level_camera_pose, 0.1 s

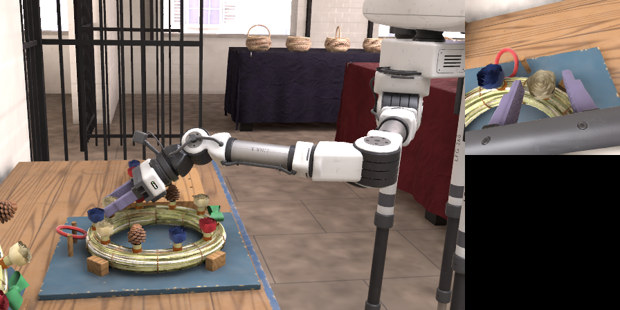R -247 404 1099, -82 55 -17, -21 -1 98, 54. Base. Camera 482, 1 26 97, 100 -2 0
R438601525418555483479499598054 B500500500

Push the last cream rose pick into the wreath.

R438600525
